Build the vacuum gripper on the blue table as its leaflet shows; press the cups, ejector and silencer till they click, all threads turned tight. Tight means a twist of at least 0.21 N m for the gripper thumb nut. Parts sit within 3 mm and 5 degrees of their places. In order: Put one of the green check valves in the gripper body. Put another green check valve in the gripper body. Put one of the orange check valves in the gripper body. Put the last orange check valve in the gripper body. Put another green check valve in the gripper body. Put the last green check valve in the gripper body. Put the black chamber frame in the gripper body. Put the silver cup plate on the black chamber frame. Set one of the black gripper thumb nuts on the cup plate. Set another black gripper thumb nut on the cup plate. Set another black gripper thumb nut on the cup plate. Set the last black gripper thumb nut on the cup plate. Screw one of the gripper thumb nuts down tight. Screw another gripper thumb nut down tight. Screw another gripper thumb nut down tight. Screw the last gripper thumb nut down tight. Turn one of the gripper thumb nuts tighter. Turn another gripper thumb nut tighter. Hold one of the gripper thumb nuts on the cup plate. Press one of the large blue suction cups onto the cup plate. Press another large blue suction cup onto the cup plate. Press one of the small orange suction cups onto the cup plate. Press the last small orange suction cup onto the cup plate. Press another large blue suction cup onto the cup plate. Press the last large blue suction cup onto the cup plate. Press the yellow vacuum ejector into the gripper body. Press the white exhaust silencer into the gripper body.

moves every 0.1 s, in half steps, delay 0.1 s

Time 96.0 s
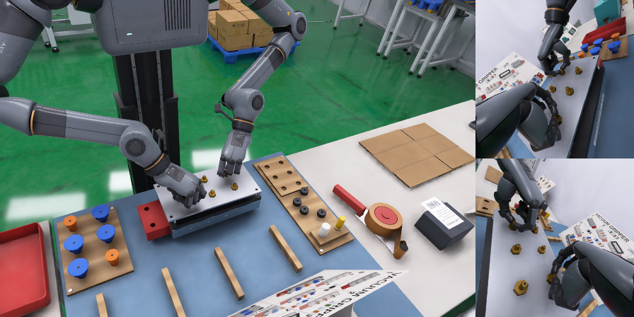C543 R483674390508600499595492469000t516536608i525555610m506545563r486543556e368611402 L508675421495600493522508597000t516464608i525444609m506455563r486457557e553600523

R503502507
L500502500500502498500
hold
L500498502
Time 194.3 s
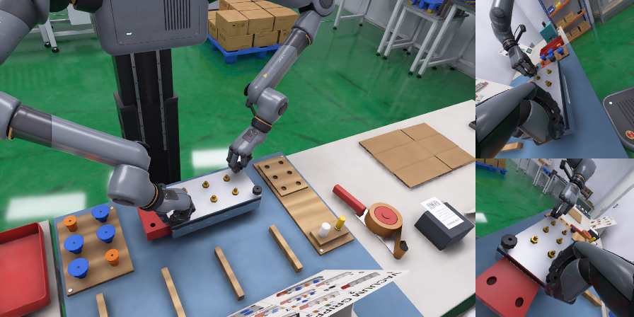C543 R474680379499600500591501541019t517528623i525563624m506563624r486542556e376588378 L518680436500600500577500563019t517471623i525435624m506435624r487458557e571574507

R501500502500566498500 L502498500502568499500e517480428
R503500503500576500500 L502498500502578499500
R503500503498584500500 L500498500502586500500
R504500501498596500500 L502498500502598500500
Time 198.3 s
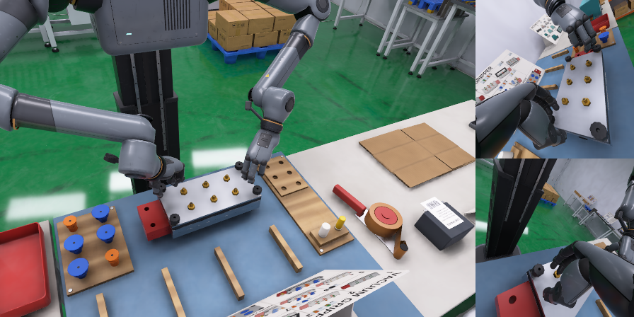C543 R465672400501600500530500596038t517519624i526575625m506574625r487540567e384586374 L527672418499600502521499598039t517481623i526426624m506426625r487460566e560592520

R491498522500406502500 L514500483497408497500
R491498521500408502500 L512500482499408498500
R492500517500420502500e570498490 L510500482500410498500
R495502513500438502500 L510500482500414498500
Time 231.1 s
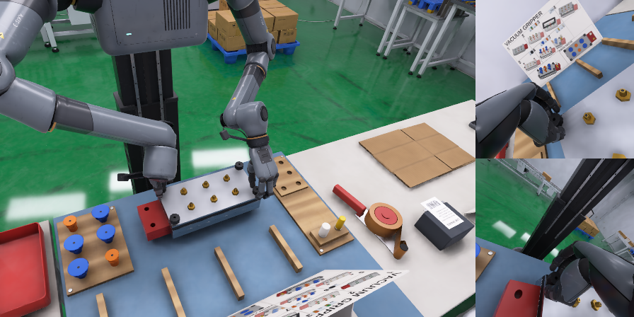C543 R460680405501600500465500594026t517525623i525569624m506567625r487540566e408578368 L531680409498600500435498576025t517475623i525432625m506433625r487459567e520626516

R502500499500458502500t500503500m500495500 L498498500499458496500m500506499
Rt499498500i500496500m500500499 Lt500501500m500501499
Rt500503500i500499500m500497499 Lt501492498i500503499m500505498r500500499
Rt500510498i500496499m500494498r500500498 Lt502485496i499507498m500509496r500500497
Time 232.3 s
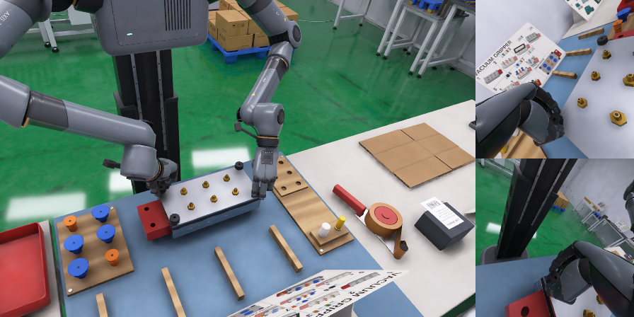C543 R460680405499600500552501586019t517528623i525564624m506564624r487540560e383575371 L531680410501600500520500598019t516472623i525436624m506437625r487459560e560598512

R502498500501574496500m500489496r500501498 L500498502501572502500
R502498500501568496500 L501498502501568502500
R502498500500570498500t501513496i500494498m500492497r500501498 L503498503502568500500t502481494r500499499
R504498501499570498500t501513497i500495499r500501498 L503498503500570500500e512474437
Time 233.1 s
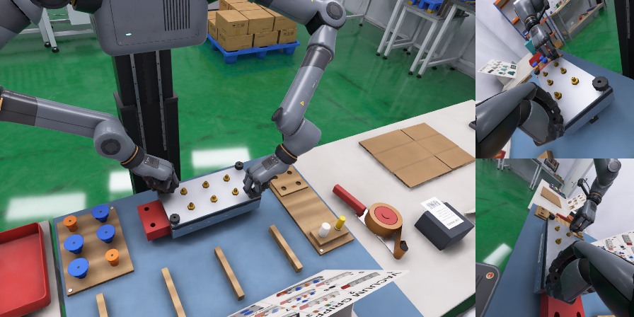C543 R460680406499600501600501493019t517527623i525563624m506564625r486542556e353602408 L531680410501600500597500526019t517471623i525435625m506437625r486458557e570583483

R504498499498606500500e507590672 L504498501502604499500
R504498499498614500500 L506498501502614499500
R502500499498618500500e567572663 L504498501502618499500e469508411
R502500499498620500500 L504498501501618496500
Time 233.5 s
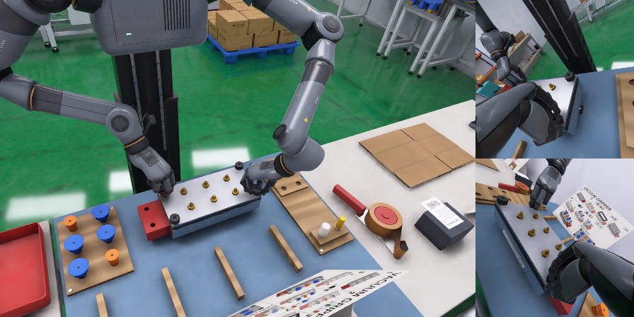C543 R461681406501600501564501424019t517527623i525563624m506563625r486543557e360619444 L532680410500600499586500449019t517471623i525436625m506436625r486458557e565586465

R502498499500618502500e612546618 L504498499501616496500
R502498499500618502500t501514496i500495498m500493497e623536582 L502498499500616498500t501488497i499507498m500508497
R502500499500616502500t500504499i500499499m500498499e614534522 L502498499500616498500t500496499i500502499m500502499
R502498499500604500500t500499500i500501500m500501500e604526504 L502498499500604498500t500501500i500499500m500499500
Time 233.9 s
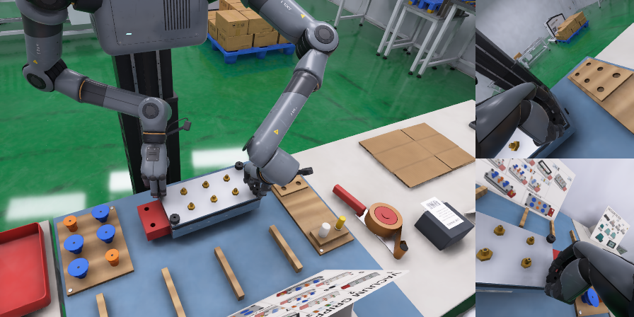C543 R461681405501600500482500402019t517527623i525563624m506564625r486543557e384627461 L532680409499600499517499401019t516472623i525436624m506436625r486458557e559586453

R504498501500562500500t500499500i500502500m500501500 L500500498500564498500i500498500m500498500
R504498501t501499500m500502500 Lt501501500i500497501m500498500
R502500500500502500500t500498500i500503500m500502500 Lt501502500i500497500m500498500
R502500500t500494500i501507500m500507499r500499502 Lt500506500i501494500m500492499r500501502
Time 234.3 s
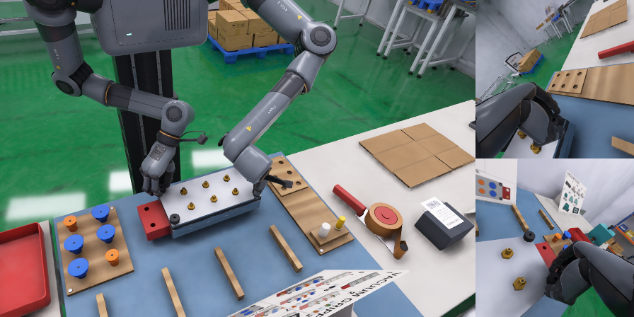C543 R461680405500600500446500416023t517525624i525565624m506566625r486543557e392629462 L532680409500600500477500403024t517474623i525434625m506433625r486458557e558585451

Rt500495500i501507500m500507499r500499505 Lt500507500i501494500r500501505
Rt500497500r500499505 Lt500504500m500495499r500502506
Rm500502500r500499505 L500500500500500500500t500501500m500499500r500502506
Rr500499505 Lr500501505
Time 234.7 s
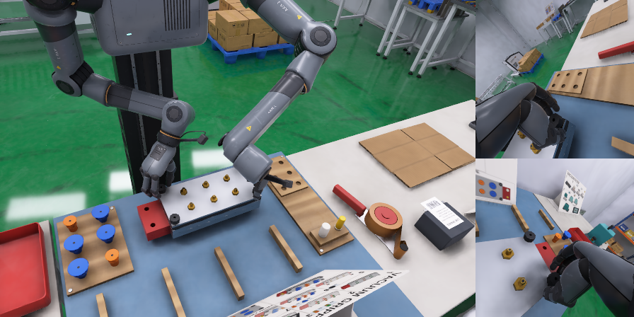C543 R461680405501600500446500416035t517521624i526572624m506573624r487542561e392629462 L532680409500600500478500403036t517480623i526428625m506426624r487459562e558585451

Rr500499504 L498498501
Rr500499503 Lr500500502
hold
Rr500500501 Lr500500501
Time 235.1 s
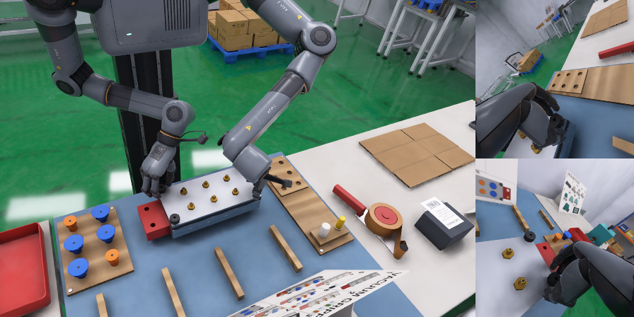C543 R461680405501600500446500416035t517520624i526572624m506573624r487540566e392629462 L532680409500600500478500403036t517479623i526427625m506427624r487460566e558585451

hold
R500500500500470500500 L500500500500470500500
R500500502500422502500 L501500502500422500500
R498500501500392502500e377478428 L501500502500392500500e517506533
R498500501500384500500 L498500501500384502500
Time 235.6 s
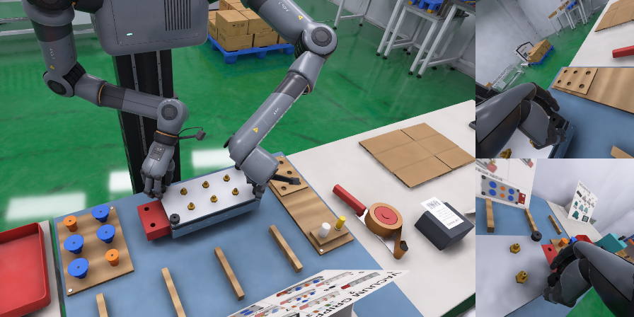C543 R461681405500600500480500402035t517520624i526572624m506573624r487540567e377627454 L532680410501600500515499401036t517479623i526427625m506427624r487460567e560586455

R498500501500382498500e385450395 L498500501500384502500
R499498504500382498500 L501500502500384502500
R499498504500382500500e423424363 L501500502500382502500e533492579
R500498502500382500500 L500500502500382502500
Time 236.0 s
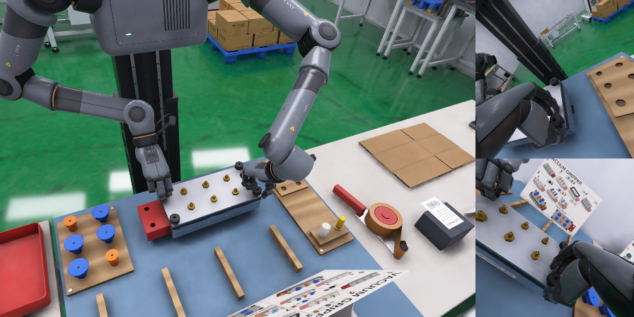C543 R461681406500600500562500422035t517520624i526572624m506573624r487540567e356614429 L532680410501600500585499447036t517479623i526427625m506427624r487460567e566586469

R498498500500386498500 L498500500498388501500
R498498500502392499500 L498500500498394501500e522478583
R497498497502402500500e530410361 L498500501498400501500
R497498493502416500500e539426392 L498500501498414501500
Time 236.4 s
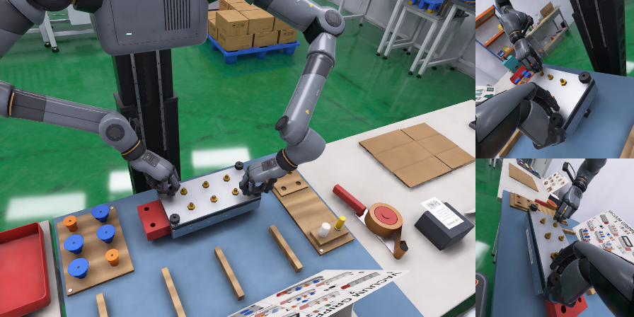C543 R461681406500600499600500493035t517520624i526572624m506573624r487540567e356596398 L532680410501600501597498526036t517479623i526427625m506427624r487460567e571582486

R499498496502426500500e545440414 L498500501498424501500
R500498500502428500500 L496500501498428501500e494514562
R498496500502428500500e581426408 L492498500498430501500
R497498497502430500500 L492500500498432501500e463564582
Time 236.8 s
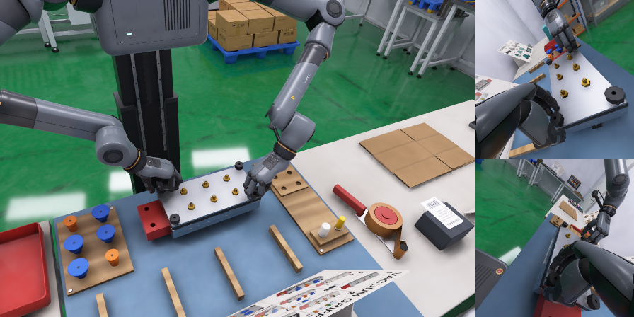C543 R460681405500600499588500547035t517520624i526572624m506573624r487540567e368582380 L531680410500600502567498574036t517479623i526427625m506427624r487460567e570584498

R499500498501430502500 L492498498496432501500
R499500496500422502500e588470457 L496500501498424500500
R500498500500410502500 L498500500499410498500
R500496502501398502500t500505500i500497500m500496500 L500500500499396498500t500496500i500505500m500504500
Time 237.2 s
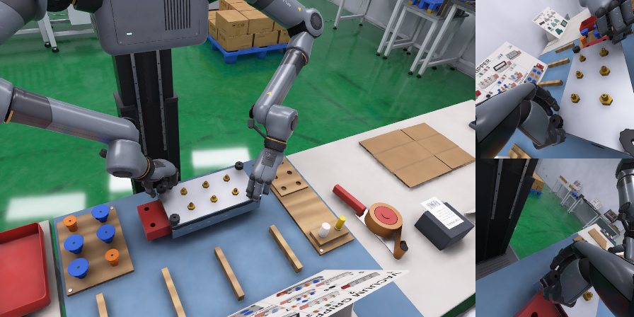C543 R460681405500600499550501586035t517520624i526572624m506573624r487540567e386575370 L530680409499600502519499598036t517479623i526427625m506427624r487460567e554604515

R500496500501388502500i500496500m500495500e598512486 L500500500499388498500m500505500
R502498500501384502500t500505500 L502500499499384498500t500496500i499506500m500505500
R504500499500382502500t500504500i500496500m500495500e607508498 L502500499499382498500t500496500i499506500m500505500e349580469
R502500499500398502500t500504500i500497500m500495500 L500498498500398498500i499506500m500505500
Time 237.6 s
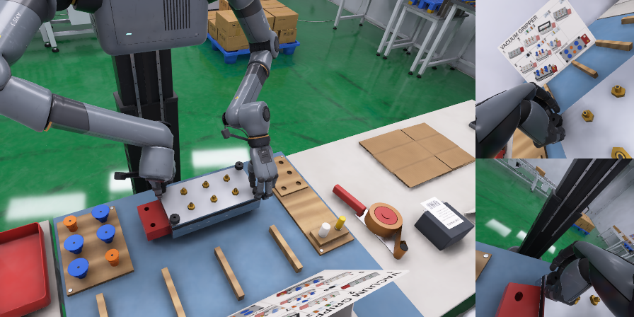C543 R460680405501600500471500596026t517525624i526569624m506568624r487540567e406577368 L531680409498600500441499580026t517475623i525433625m506432624r487460567e522625517

R502498499500444502500t499499500i500497500m500495500 L498498500501444496500t500497500i499506500m500505500
R500500500500482502500i500497500m500501500 L498498500501482496500t500497501i500500499m500499500
Ri500497501m500501500 L498498501t501495499i500504499m500502499r500500499
Rt500499500i500496501 Lt501489497i499507497m500505497r500500497
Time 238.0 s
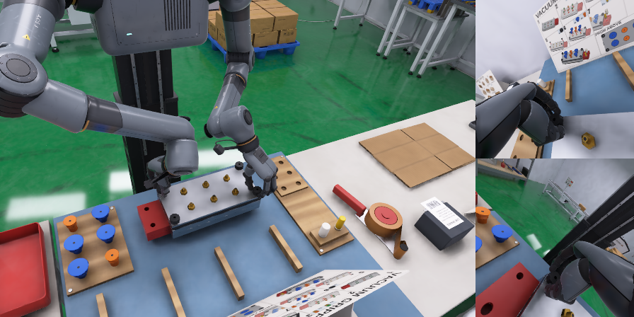C543 R461680405500600500439500579024t517525624i525565624m506566625r487540567e413578369 L531680409499600500416499554022t516473624i525436625m506434625r487460567e514628513

Rt500501500i500501500m500499500 Lt501488496i499509497m500508497
Rt501508499i500498499m500496499r500500499 Lt501488496i499510497m500508497r500500497
Rt501515496i500494497m500493497r500500497 Lt502486496i499510497m500508497r500500497
Rt502520494i499490497m500490496 Lr500500497
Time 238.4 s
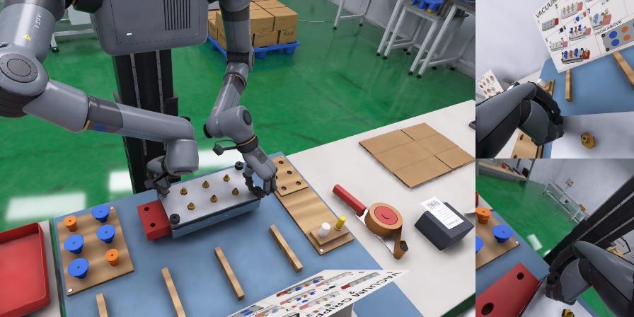C543 R461680405500600500439500580021t517528623i525565625m506566625r487540566e413578369 L531680409500600500416499554019t516472623i525437624m506435624r487460563e514628513

R500498502500508500500m500490496r500500497 L500498500500508500500t502485496r500500497
R500498502500548500500m500489496r500500497 L500498500500548500500t502484495i499511497m500508497r500500497e555478529
R500498502500592500500i499491497r500500497e425494495 L498498501500592500500t502483495
R500498502500614500500r500500497 L498498501500614500500i499510497r500499498
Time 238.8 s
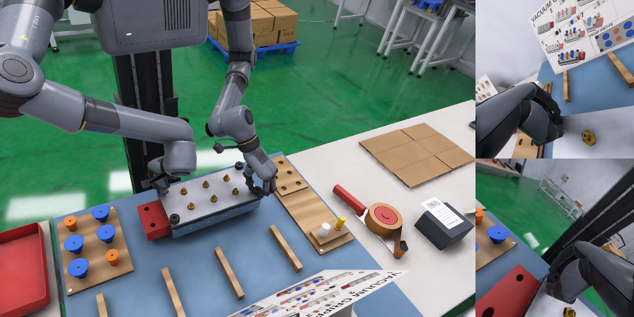C543 R460680405500600500460500592018t517529623i525564624m506566624r487540562e405577368 L531680409500600501432499573019t517472623i525437625m506436624r487460560e525623518

R500498502500616500500r500500497 L498498501500618502500r500499498e650406510
R500498502500610498500 L496498501500612502500
R500498500500604498500r500501497e421480512 L496498501500606502500
R500498500500592498500 L498498501500592502500r500499499
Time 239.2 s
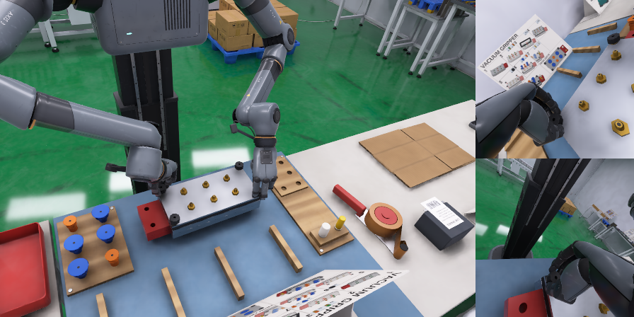C543 R460681405499600500542501591018t517529623i525563624m506565624r487540559e385574370 L530680409501600501509499600019t516472623i525437624m506436624r487459557e556602514

R502498500500578498500 L500498502500576502500
R502498500501568496500m500490497r500501499 L500498500501568502500
R504496501501566496500 L502498500502566500500
R504496501500568498500 L504498501502566500500
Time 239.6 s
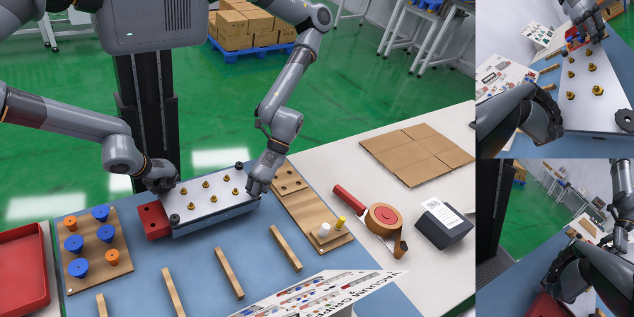C543 R460681405499600501584500554018t517529623i525563624m506565625r487542557e369581379 L531680410500600500562499579019t517472623i525438624m506436624r487458557e570583497

R504498501498570500500 L504498501502568500500
R504498501498570500500 L504498501502570500500
R506496501499576498500 L504498501502578500500
R506498501499586498500 L504498501502588500500
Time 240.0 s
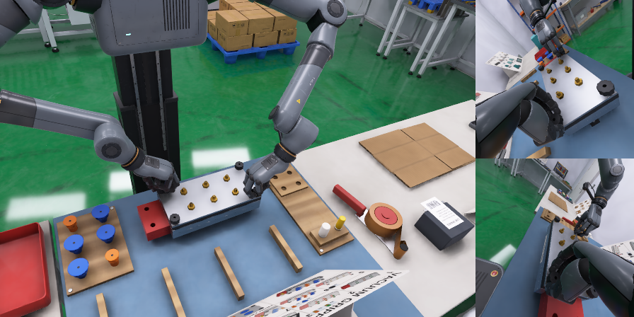C543 R460681406499600501600501505018t517528623i525563624m506565625r487542557e354598402 L531680410501600500592499538018t517472623i525437625m506436624r487458557e571581485

R506498499498596500500e487588655 L504498501502596500500
R504498499498608500500 L504498501502606500500
R504498499498616500500e544582672 L504498501502616499500
R503498497500620502500 L502498499500618498500
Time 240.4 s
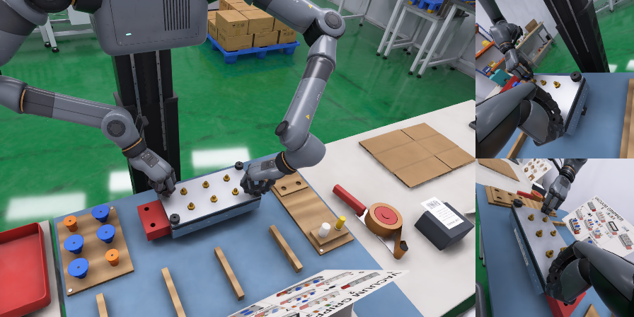C543 R461681406501600501577500436018t517528623i525563624m506564625r487542557e356616437 L532680410500600500594500466019t517471623i525437625m506436624r487458557e566586469

R503498497500620502500e599556638 L502498499500618498500e467502421
R502498499498618501500 L500498498500618498500
R502498499500616502500t501512497i500496499m500495498e619536571 L500498498501616496500t501490497i500506498m500505498
R502498499500618500500t500502500i500499500m500499500e615534518 L500498498501616496500t500498500i500501500m500501500
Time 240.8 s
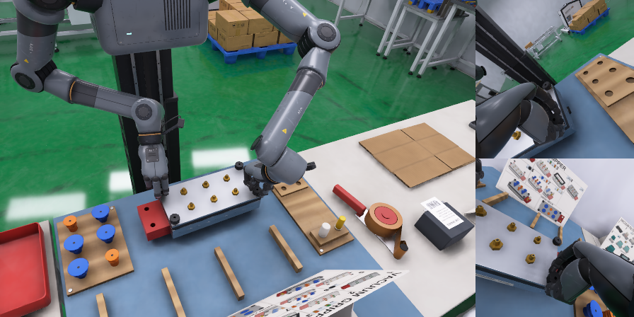C543 R461681406501600500500500400018t517528623i525563624m506564625r487542557e379626461 L532680409500600499533499406019t517472623i525437625m506436624r487458557e560586454

R502496499500600500500t500499500i500501500m500501500e600524505 L499498498500598498500t500501500i500499500m500499500
R502496500500554502500t500499500i500502500m500502500 L499498498500554498500t500501500i500498500m500498500
R503498503501516502500t501499500i500503500m500502500 Lt500501500i500498500m500498500
Rt501499500i500503500m500503500 L500498500500500500500t500502500i500497500m500497500
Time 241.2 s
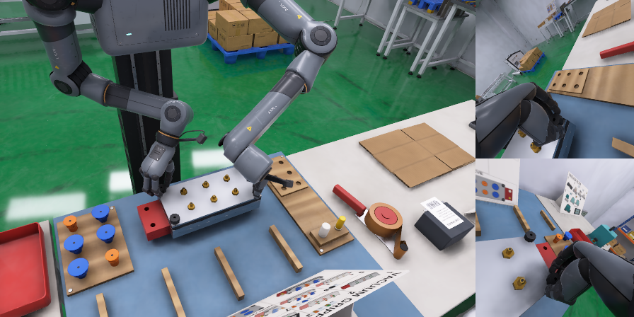C543 R461680405500600499446499416023t516525624i525564624m506566625r487542557e392629462 L532680409500600499477500403023t517474623i525435625m506434624r487458557e558585450

R502500500t501495500i501506501m500507500r500499503 Lt500506500i501492500m500494500r500501503
Rt500496500i501506501r500499505 Lr500501505
Rr500498507 Lt500503500r500502506
Ri500503500r500499506 Lr500501506
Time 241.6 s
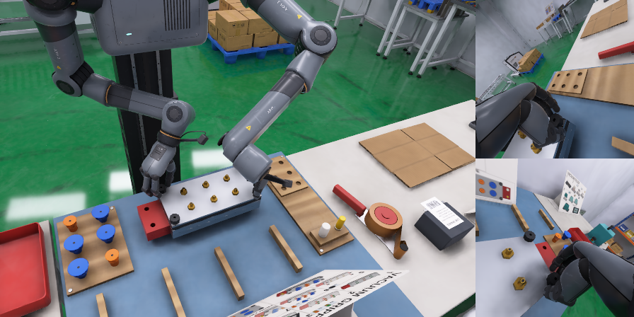C543 R461680405500600500446500416033t517522624i526570625m506572625r487541560e392629462 L532680409500600500478500403034t516479623i526428625m506428624r487459560e558585450

R501500502500484500500r500499505 L500500502500484500500r500500505
R500500502500444500500r500500503 L500500502500446500500
R498500500500412500500m500499500e396486445 L500500502500414500500r500500502
R498500501500398500500 L500500502500400502500
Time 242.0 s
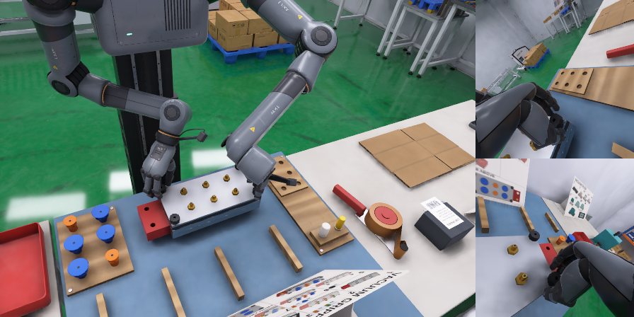C543 R461681405500600500471500404035t517521624i526572625m506573625r487540566e380628456 L532680409501600500504499400035t516479623i526427625m506427625r487459566e559586453

R498500501500396498500 L500498500500398502500e523500542
R500500502500396498500 L500500502500398502500
R501498502500396500500e413444389 L501500502500398502500
R500498502500396500500 L500500502500398502500
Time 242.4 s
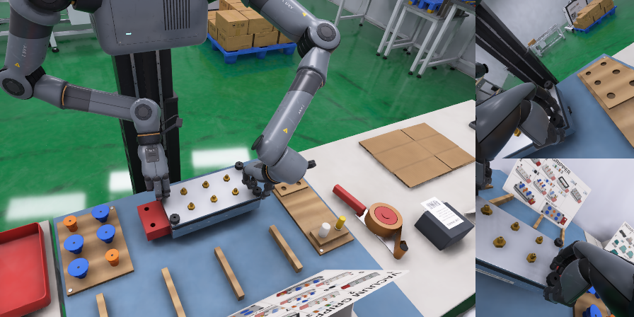C543 R461681405500600500545500411034t517521624i526572625m506572625r487540566e360618436 L532680410501600500571499430035t516479623i526427625m506427625r487460566e564586464

R498498500500394498500 L498500500500398502500e528490574
R498498501500394498500 L498500501500398502500
R498498501502398499500 L498500501498400501500
R498498500502402500500 L498500501498402501500e518478574
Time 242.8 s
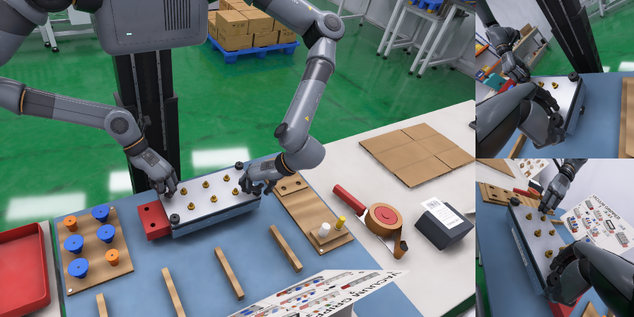C543 R461681406500600499595500468034t517521624i526572625m506572625r487540566e353602408 L532680410501600501600499499035t516479623i526427625m506427625r487460566e570584480

R497498495502408500500t500504500i500496500m500496500e539416376 L498500501498408501500t500497500i500504500m500503500
R497498495502418500500t500505500i499494500m500494500e547432402 L498500500498418500500t500496500i500505500m500505500
R499498498502426500500t500505500e554442416 L496498499498428501500t500496500i500505500e500498553
R498498500502428500500t500505500i499494500m500494500 L494498501498432501500t500496500i499505500m500505500e486530569
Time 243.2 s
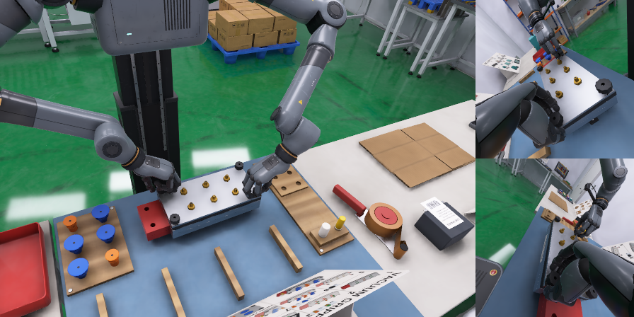C543 R460681405500600499595500532027t517524624i525568625m506568625r487540566e363587386 L532680410501600502581498559029t517476623i526431625m506431625r487460566e571580492

R498498500502428500500t500504500i499494500m500494500e587430418 L493500503498430501500t500497500i500505500m500505500
R499498498500428502500t500501500i499494500m500499500 L492500500496430501500t500497500i499505500m500505500e453576588
R500498498501436502500t500505499i500496499m500496498 L496498499496438499500t500501500i500501500m500505500
R500498498501464502500t502523492i499488495m500488494r500500498 L500498500498464500500t502486497i499506498m500506498r500500499
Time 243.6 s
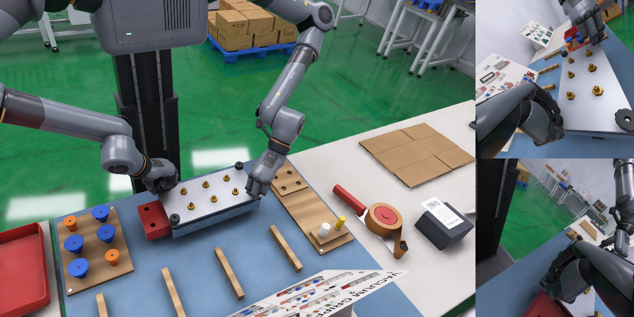C543 R460680405500600499566500575022t517526624i525564626m506565626r487540566e380576372 L530680410499600501542499591022t516474624i525436625m506435625r487460566e563594508

Rt504539482i498480491m500480490r500500497 Lt504470489i499515495m500515493r500500497
Rt505544477i498477490m500479489 Lt506456478i498523490m500523487
R500498500t504536484i498481493m500482492r500500497 Lr500500497
Rt503530488i499484494m500484493r500500497 Li498522490m500523488r500500497
